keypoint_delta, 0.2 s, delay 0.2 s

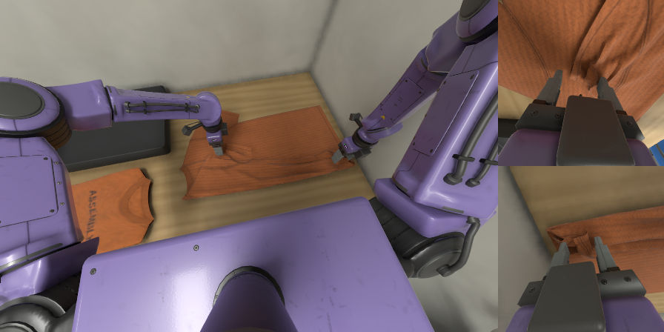R 363 578 294, 0 100 0, -97 0 -25, 50. L -122 583 355, 0 100 0, 14 0 -99, 69. Base. Head -12 66. Camera 1425, 0 91 41, 100 0 0

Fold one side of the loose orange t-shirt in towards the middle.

R499518501500500498500500498 L502519500499500499500501499 B500500500 E500500
